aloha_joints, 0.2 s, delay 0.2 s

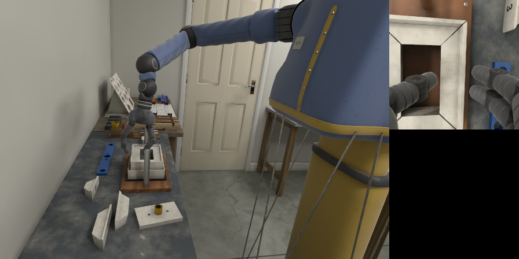R joints 78 56 -102 114 -56 -15 143, 678 -262 108, 16 22 -96, 99 -5 16, 46, tips 0 -35 176, 15 34 178, -15 34 178. Torso joints 898. Camera 671 725 551, -22 -92 -33, -97 20 9
[1.365, 0.986, -1.778, 1.986, -0.978, -0.260, 2.498, 0.30, 0.000, -0.035, 0.176, 0.015, 0.034, 0.178, -0.015, 0.034, 0.178, 0.898]

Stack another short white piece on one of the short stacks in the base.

[1.462, 0.962, -1.755, 1.977, -1.090, -0.113, 2.271, 0.30, 0.000, -0.035, 0.176, 0.015, 0.034, 0.178, -0.015, 0.034, 0.178, 0.900]
